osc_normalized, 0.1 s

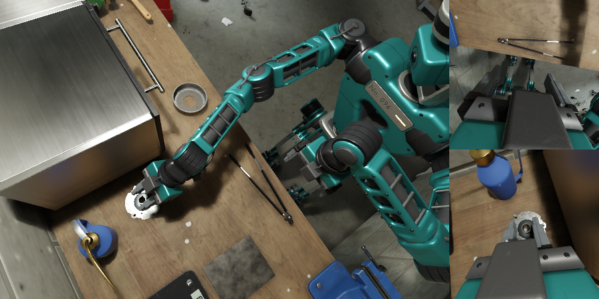R 764 -155 58, 67 -5 -74, -8 -100 0, 35. L 409 25 197, 0 0 -100, 0 -100 0, 94. Camera 732 3 776, -31 -21 -93, -83 54 15

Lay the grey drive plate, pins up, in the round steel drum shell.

[0.004, -0.002, -0.002, 0.005, -0.004, -0.004, 0.25, 0.000, 0.000, 0.000, 0.000, 0.000, 0.000, -1.00]
